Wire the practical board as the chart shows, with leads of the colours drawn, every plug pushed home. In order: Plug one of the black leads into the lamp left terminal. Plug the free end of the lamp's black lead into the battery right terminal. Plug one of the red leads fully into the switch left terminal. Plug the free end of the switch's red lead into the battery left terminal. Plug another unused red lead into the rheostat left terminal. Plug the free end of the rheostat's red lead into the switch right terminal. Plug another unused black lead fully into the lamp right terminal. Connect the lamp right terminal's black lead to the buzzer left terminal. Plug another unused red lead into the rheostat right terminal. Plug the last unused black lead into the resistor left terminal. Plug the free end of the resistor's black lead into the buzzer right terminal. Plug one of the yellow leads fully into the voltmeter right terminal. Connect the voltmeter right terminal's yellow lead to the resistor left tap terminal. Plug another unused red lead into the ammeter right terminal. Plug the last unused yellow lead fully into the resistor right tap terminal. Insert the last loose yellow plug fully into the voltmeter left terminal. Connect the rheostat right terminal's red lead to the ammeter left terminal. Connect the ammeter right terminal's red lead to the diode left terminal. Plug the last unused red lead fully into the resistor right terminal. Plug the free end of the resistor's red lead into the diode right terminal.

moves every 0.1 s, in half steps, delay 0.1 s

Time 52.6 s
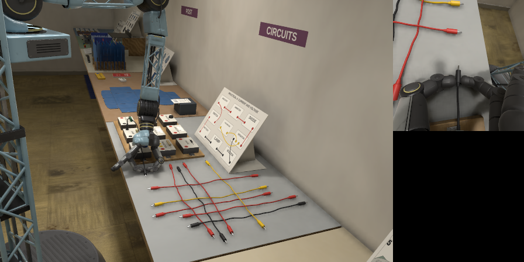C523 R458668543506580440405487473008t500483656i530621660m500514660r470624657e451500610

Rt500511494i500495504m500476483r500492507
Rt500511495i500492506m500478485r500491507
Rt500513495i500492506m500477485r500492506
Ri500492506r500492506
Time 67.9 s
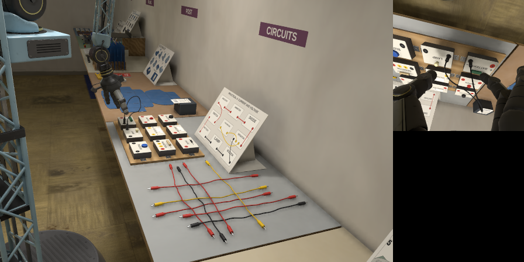C523 R414631636530595506450510586100t500437675i530625657m500561678r470622659e394449637

R522468489478504521500
R519458490480502518500
R516440490485502511500
R515428489492502506500
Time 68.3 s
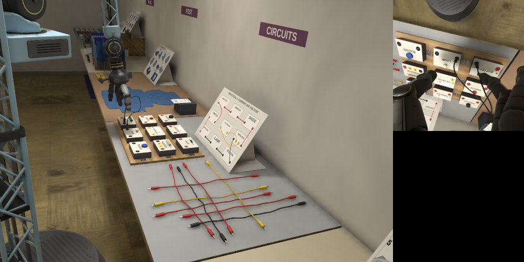C523 R418624632516598491449516585100t500437675i530625657m500561678r470622659e380442638

R513416490496502502500
R513412490e429442473
R509416492497500500500e432446472
R508428494e445456473
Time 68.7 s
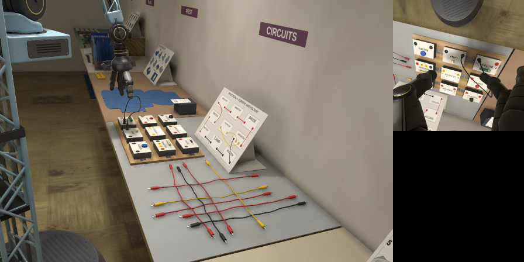C523 R420606630514598489450516585100t500437675i530625657m500561678r470622659e369429631

R508450494e460470480
R507468495e472484490
R503484500
hold
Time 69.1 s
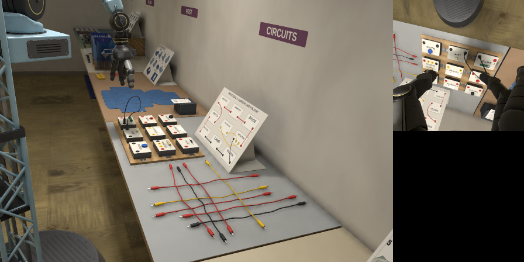C523 R421596629514598489450517585100t500437675i530625657m500561678r470622659e363424628

hold
hold
R512504492501506498500t500501501m500499500r500502498
R527508480505514497500t500505501m500495500
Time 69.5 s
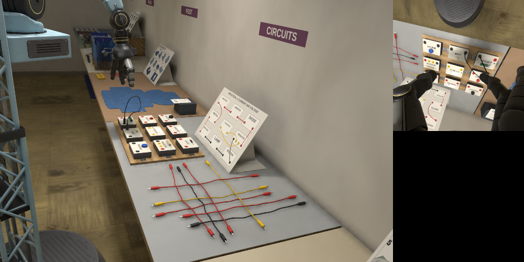C523 R421596629514598488450517585100t500437675i530625657m500561678r470622659e364424628

R548512467508524496500t500508500m500492500e561500488
R565514455511532493500t500511500m500489500r500503497e575504487
R572516450512536495500m500488498e586506483
R569518451512536495500t500507500m500488493e594506474
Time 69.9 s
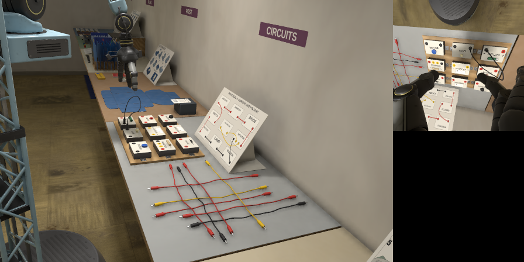C523 R432599621516598491468513594083t500445676i530625657m500551678r470621660e378425626

R572518450511536496500t500506499m500489488e599506465
R575518447511538496500t500508493m500490484e603508460
R579520446513540497500t500510488m500490489e595514464
R586522444514542499500t500511484m500490494e584524473
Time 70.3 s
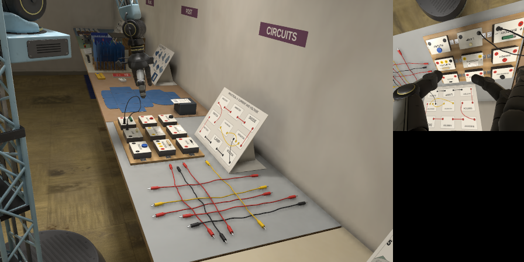C523 R448603611517598495496506600058t500454673i530625657m500536663r470621660e398428619

R597522440514548499500t500510487m500490498e586530475
R604524433514552499500t500508492m500490499e589534470
R608524429513554500500t500506497m500495500e588540469
R608526429514556501500t500504500m500495500e581546474
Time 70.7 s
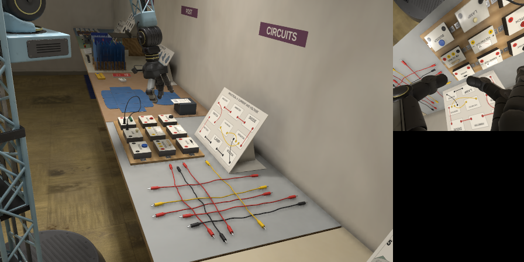C523 R468608597516599499531496595034t500467657i530625657m500524660r470621660e416436614

R606524432513556500500t500504501
R606526432510554500500t500504501
R607526430510554500500t500506501e572560476
R607526430511554499500t500506500e569560474
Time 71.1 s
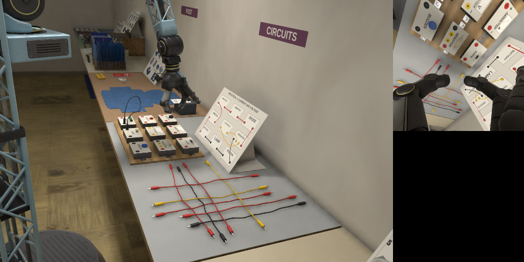C523 R490614582514599500566490574026t500471657i530625657m500521660r470621660e431448609

R607526430511554496500t500505500e567562469
R605526429512554495500t500501499i500499501m500496498r500503497e565560463
R605526429512554495500t500499500i500500501m500500501r500504496
R607526430514554493500t500500499m500499500
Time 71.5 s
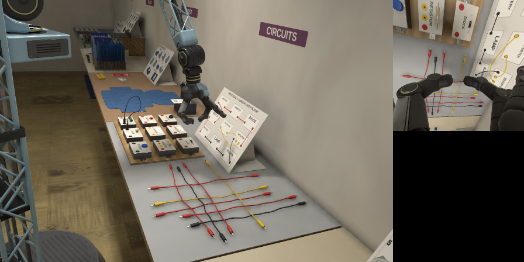C523 R513619567516599502590484541020t500476657i530625657m500519659r470620661e445461602

R606526432515554489500t500501501m500502501r500503497e561552442
R604526430517554486500e558550436
R604526430518554484500i500501499e557548428
R604528430522554482500t500501500r500503497e555544418
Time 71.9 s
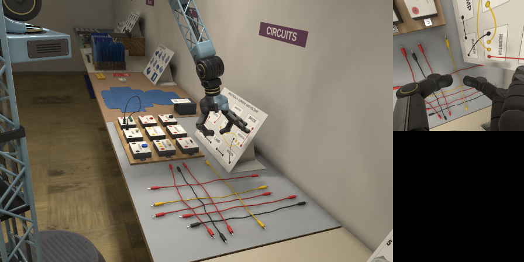C523 R535625552524597505597476500021t500476658i530624658m500520660r470619662e457473590

R603528429524552481500r500503497e551540410
R601526431526550478500r500503497e546540406
R599524434529548475500r500503497e543544404
R596522434533546473500e537544401
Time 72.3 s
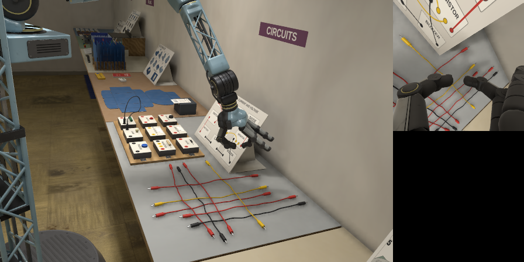C523 R557631537538592510586468460021t500477658i530623658m500521660r470617664e467483571

R595520436536544472500r500505496e533552403
R592522436539542472500
R589524439540540471500r500505496
R584528442540536471500r500505496
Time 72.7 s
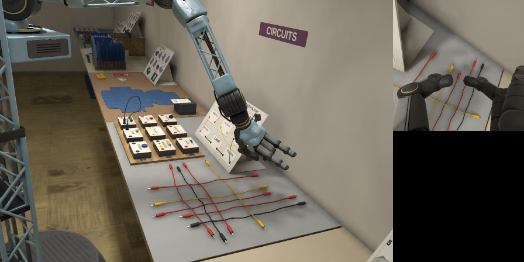C523 R577636523558580517562470427021t500477658i530623658m500521660r470620661e474495550

R575540450537528474500r500504496
R559556460532522477500
R540568473524516483500r500504496
R523572485515510489500
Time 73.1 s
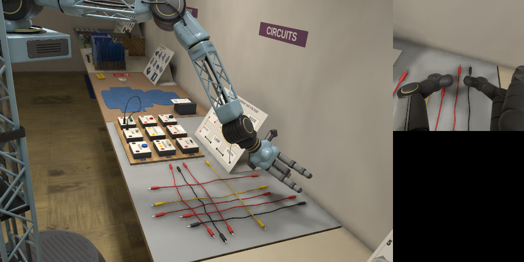C523 R592645513573565522542482411021t500477658i530623658m500521660r470621661e475516533

R509566495506504492500
R503556500
R499536504
R499520504
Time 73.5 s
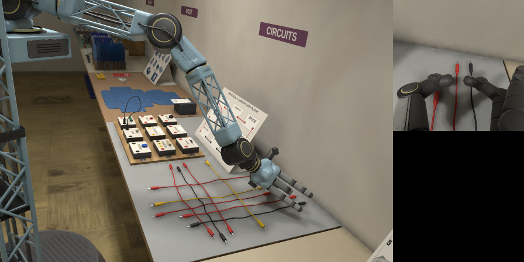C523 R594658511576561523539485409021t500477658i530623658m500521660r470621660e473530529

hold
hold
hold
hold
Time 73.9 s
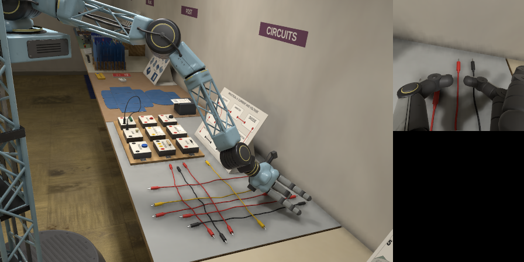C523 R594659512576561523539485409021t500477658i530623658m500521660r470621660e473531529

hold
R500500500e500496484
Re498488467
Re499488460
Re498490462
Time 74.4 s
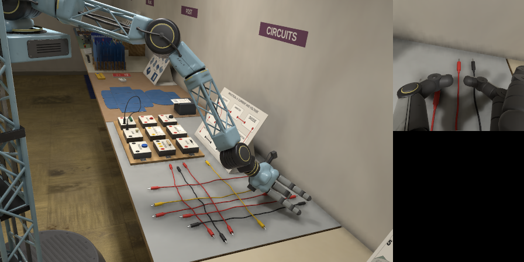C523 R594660512576561522539484409021t500477658i530623658m500521660r470621660e473529524

R499500502r500505496e496492461
Re496494458
Rr500503497e495494459
Re495498459
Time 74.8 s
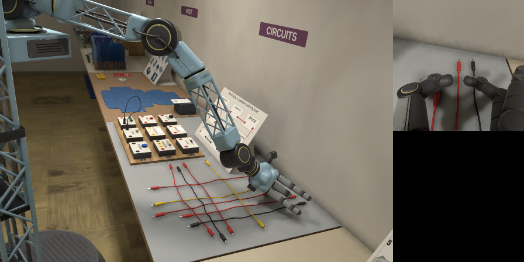C523 R594660512576561522539484409021t500477658i530623658m500521660r470625657e472528516

R502498501e494500464
R506500502
R513506506
R525512510
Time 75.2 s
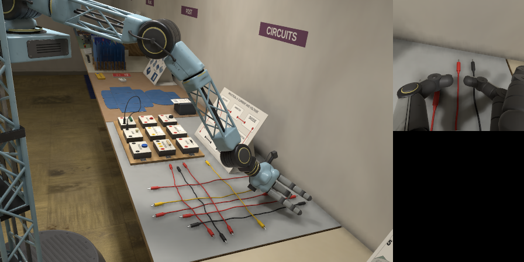C523 R595660512576561522539484409021t500477658i530623658m500521660r470625656e471529512

R534518512
R539520512500498500500
R537522512
R526522509
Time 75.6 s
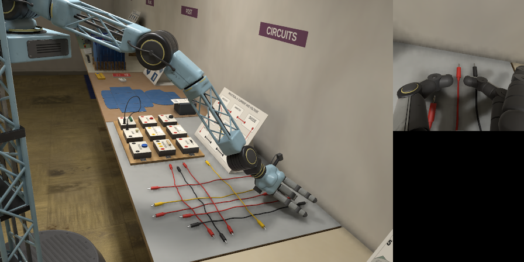C523 R603664514576561523540485410021t500477658i530623658m500521660r470625656e468543515

R516520506
R507516504
R500514500
R500514500
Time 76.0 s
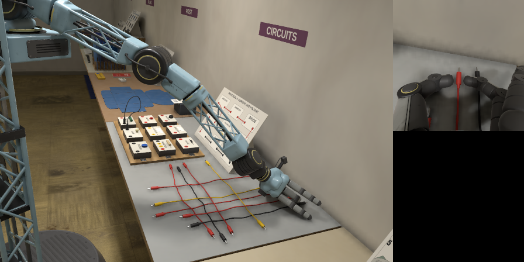C523 R606666515576561524540485410020t500478657i530623658m500521660r470625656e466551516

hold
hold
Rt500501501m500498500
Rt500504501m500495500
hold
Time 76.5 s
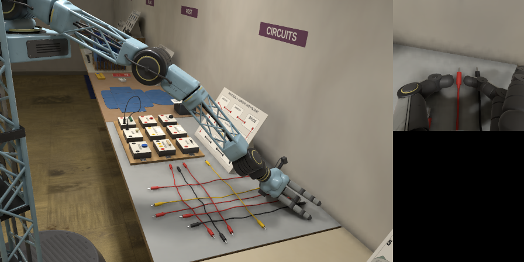C523 R606666515576561524540486410018t500478657i530623658m500520660r470625656e466551516

Rt500504501m500495500
Rt500503501m500495500
Rt500503501m500495500r500499501
Rt500504501m500495500
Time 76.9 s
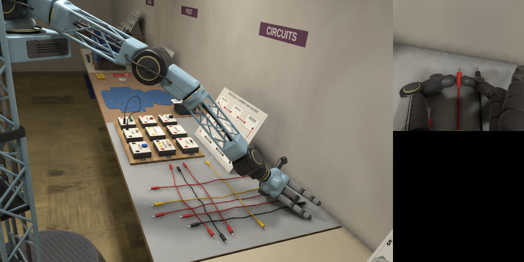C523 R606666516576561524540486410009t500482657i530623658m500514660r470625656e466551516

Rm500495500
Rt500504500m500501500
Rt500502498i500500499m500494496r500498502
Rt500508495i500497502m500484490r500493506
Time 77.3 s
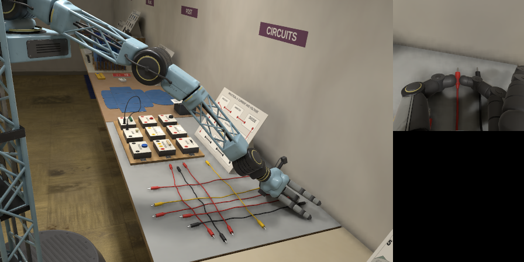C523 R606666516576561524540485410005t500484658i530623658m500512661r470625657e466551517

Rt500513491i500494505m500475483
Rt500515491i500493505m500475482r500493506
Rt500516491i500494504m500474483r500492506
Ri500496503
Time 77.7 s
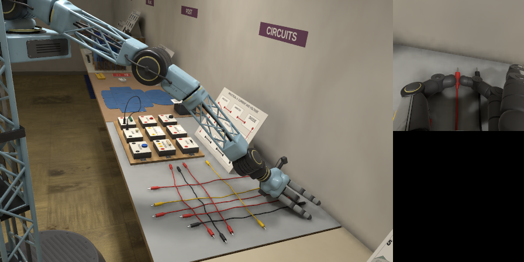C523 R606666515576561523540485410005t500483657i530612668m500511660r470622659e466551517

Rm500474482r500492506
Rt500516490i500502499r500492506
R496512499
R496504499
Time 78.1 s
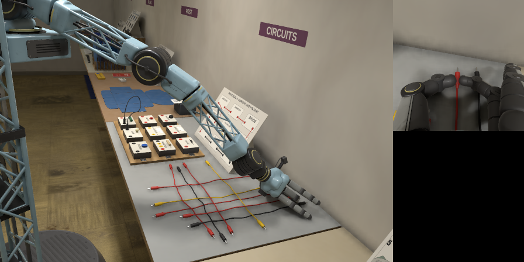C523 R606666515576561523540484410004t500483658i530609670m500511661r470620661e466551517

R494492498503500500500
R487470497505500497500i500499500r500492506
R479442493509500495500r500492506
R469420487512502492500i500498501r500492505e515382437
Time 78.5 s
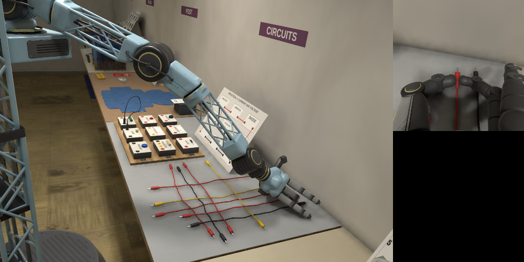C523 R604662515577559523539485409004t500483658i530607670m500511661r470613666e469539512

R460410485513502490500i500495503r500492505e507378428
R450400485517500488500i500494504r500492505
R443390481520500485500i500495503r500492505
R438386477521500484500i500498501r500491504
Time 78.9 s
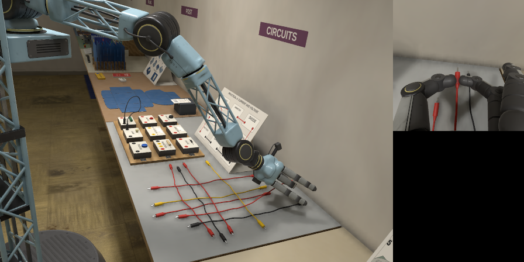C523 R596643512582550527536491407004t500483658i530603673m500511661r470604672e469513499

R437386476520498482500
R437388476518496481500
R435390475518494478500i500499500r500498501
R432392472516492477500
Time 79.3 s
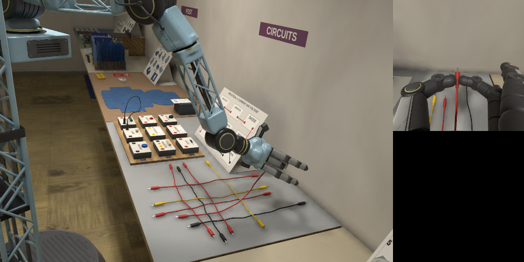C523 R582619507588535533536498407004t500483658i530601674m500511661r470596675e464493486

R429394470513492475500i500498501e458442432
R429394470514492473500i500497501
R429394470514492473500
R429394470514490473500
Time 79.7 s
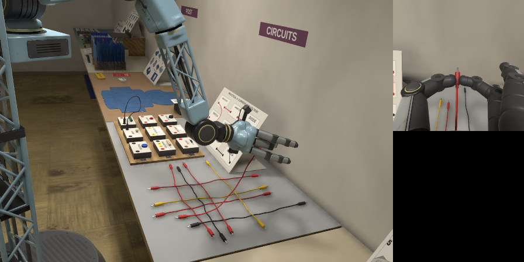C523 R568597501591516539539500408004t500483658i530598675m500511661r470595676e455480474

R429394470514490473500i500497501
R429394470514490473500
R429394470514490473500e461456468
R433396481512490476500e465454479
